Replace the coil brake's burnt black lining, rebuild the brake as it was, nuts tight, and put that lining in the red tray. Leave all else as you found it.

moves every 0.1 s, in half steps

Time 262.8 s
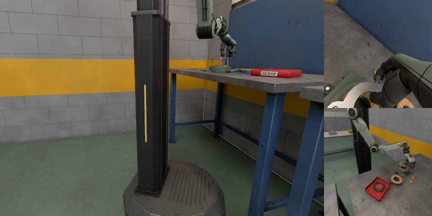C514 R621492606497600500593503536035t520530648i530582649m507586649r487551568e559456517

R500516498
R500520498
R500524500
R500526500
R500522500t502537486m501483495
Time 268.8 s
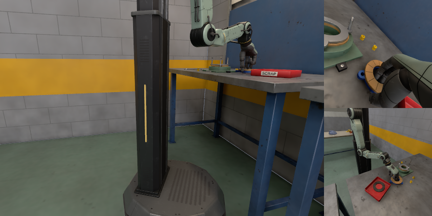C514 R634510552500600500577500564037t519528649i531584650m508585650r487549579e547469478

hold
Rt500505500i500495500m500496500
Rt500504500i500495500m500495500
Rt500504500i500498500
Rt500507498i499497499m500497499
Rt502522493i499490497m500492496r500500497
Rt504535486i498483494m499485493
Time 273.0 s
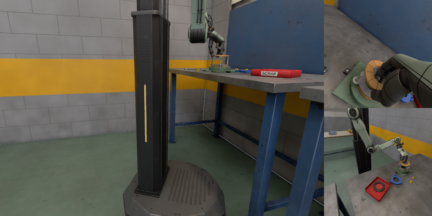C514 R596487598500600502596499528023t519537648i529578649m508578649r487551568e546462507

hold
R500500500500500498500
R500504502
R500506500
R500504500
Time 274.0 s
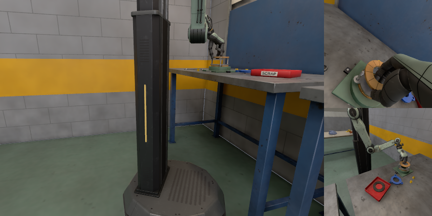C514 R596490599501600502596499528023t519537648i530578649m508578649r487551568e546463507

hold
hold
R500504500502500500500
R500510500
R500514498
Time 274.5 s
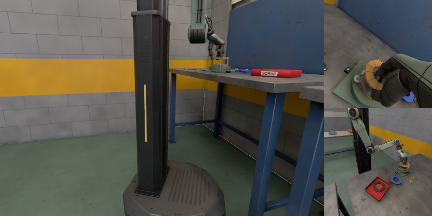C514 R596492598500600503596499528023t519537648i531578650m508579649r487552567e546463506

R500514500
R500520500
R498526500
R500528500
R500526498
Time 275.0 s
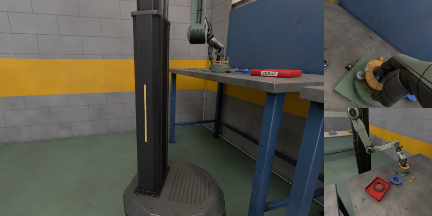C514 R596499598500600503596499528023t519537648i531578650m508579649r487552567e545464504

R500520498
R500514500
R500506500
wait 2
Rt502519494i499490497m499490496
Rt500499500i500499500m500499500
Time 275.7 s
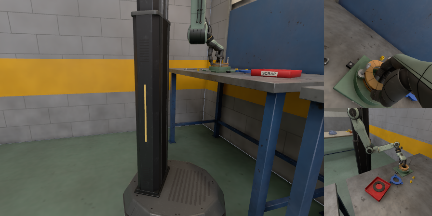C514 R596501598501600503596499528024t520536648i531579650m508579649r487552567e545464503

Ri500501500m500501500
hold
Rt500501500i500501500m500501500
Rt500500499i500501500m500501500
Rt500496500i500505500m500505500r500500501
Rt500490500i500510500m500510500r500498506
Rt500487500i500511500m500511500
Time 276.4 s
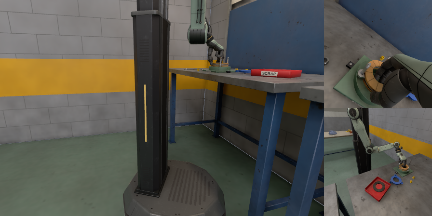C514 R596501598501600503596498528037t519530648i531585650m509586650r487551569e545464503

Rt500489500i500509500m500509500r500499506
Rt500494500i500504500m500503500r500499506
Ri500501500r500499506
R500492500i500499500
R500478500
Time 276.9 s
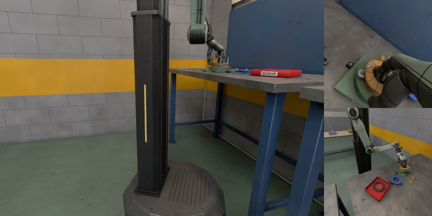C514 R596500598501600503596498528055t519519648i531593650m509593650r487549579e545464503

R500462500
R500452500
R500444500
R500442500r500500501
R509442495498494500500
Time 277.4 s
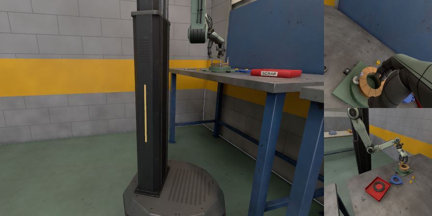C514 R596487598501600503596498528055t519519648i531593650m509593650r487549579e546462507

R525444487498488502500
R546464477498484502500
R568502464498484500500
R580530457498484500500
R580540457498484502500
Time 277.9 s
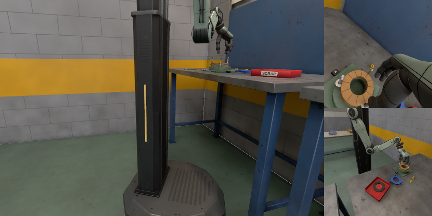C514 R611482591499600501591500542055t519519648i531593650m509593650r487549580e552463504

R580542457500486500500
R578542457500486500500
R578542457498486500500
R580542457498488498500
R578542459500488498500
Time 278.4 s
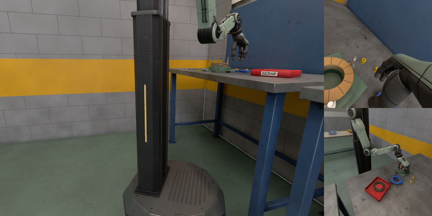C514 R633494579498600499584502554055t519519648i531593650m509593650r487549580e558464497

R576540459500486500500
R568536462500488500500
R559532467500490498500
R547526474500492498500
R536518480500494498500
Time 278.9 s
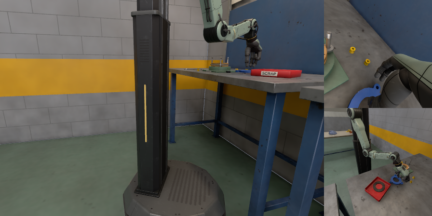C514 R651504569498600499577503563055t519519648i531593650m509593650r487549580e566462495

R523510487
R509504495
R500500500500500500500
hold
R500500500
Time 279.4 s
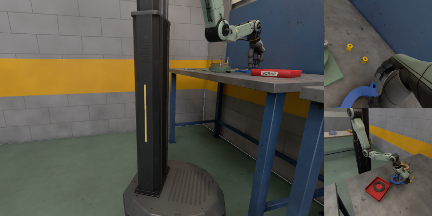C514 R654505568498600499576502564055t519519648i531593650m509593650r487549580e567462494

R500508500
R498520498498502500500
R498526498
R498524498500502500500
R498522498
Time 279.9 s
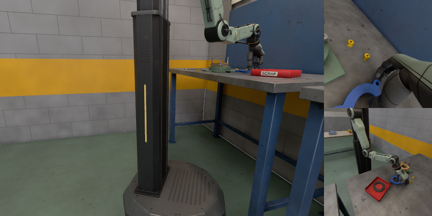C514 R653511568498600498577503563055t519519648i531593650m509593650r487549580e567462494

R500520500
R500514500
R500506500
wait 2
Rt500503500i500497500m500497500
Rt500505500i500495500m500495500
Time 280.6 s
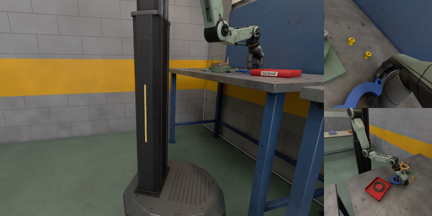C514 R653513568498600498577502563055t519519648i531592650m509593650r487549580e566462494

hold
Rt500504500i500495500m500495500
Rt500503500i500495500m499500500
Rt500503500i500495500
Rt500503500i500495500m500501500
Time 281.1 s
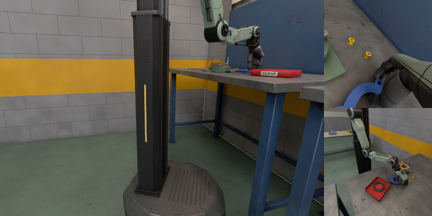C514 R654513568498600498577502563043t520525648i531585650m508588650r487549580e566462494

Rt500503500i500495500
Rt500499500i500499500
Rt501514497i499493498m500493498r500500498
Rt503529492i498486496m499486496r500500496
Rt504539487i497480494m499482494
Rt504536488r500500496
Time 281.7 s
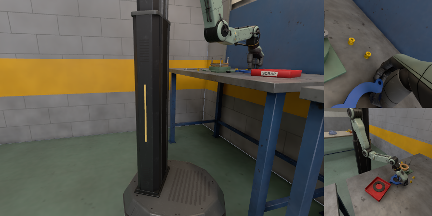C514 R653513568498600498577502563036t519530648i531582649m507587649r487549577e566462494

Rt504537487i497480494m500480493r500500497
R500498500r500500497
R500494500496500502500r500500497
R502490502494500505500
R502486502496500504500m500481494r500501497
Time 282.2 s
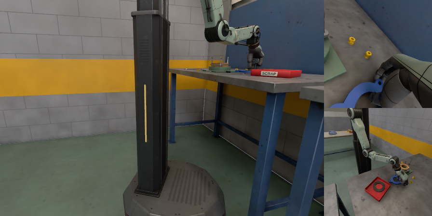C514 R653513567496600496577505563035t519529648i531581649m508586649r487549572e567462495

R502484502497500506500
R502484502495500507500r500501497
R502484500
Rt503539486i498482495r500501498
R500488500498500504500
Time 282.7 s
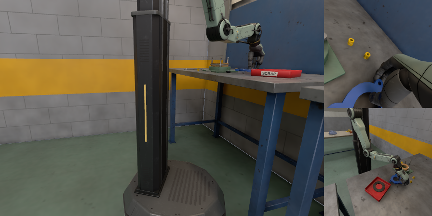C514 R654511568494600494577509563035t520529649i531581649m508585649r487550568e569461496

hold
hold
R498484500
R498470500498502502500
R493456507496506502500
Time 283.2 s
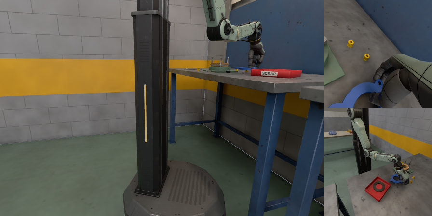C514 R654508568493600494577510563035t520529649i532581649m508585649r487551568e570460497

R486446516496508502500
R472444533498510502500
R457448549498512502500
R447450562498514502500
R441450569498514502500
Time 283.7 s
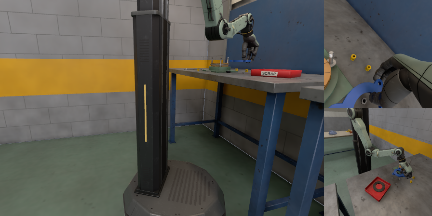C514 R645494578492600494584510554035t520529649i532581649m508585649r487551568e568459503

R440450571498514502500
R441452569498514502500
R443450569498512504500
R443454565498512504500
R448466560498512502500
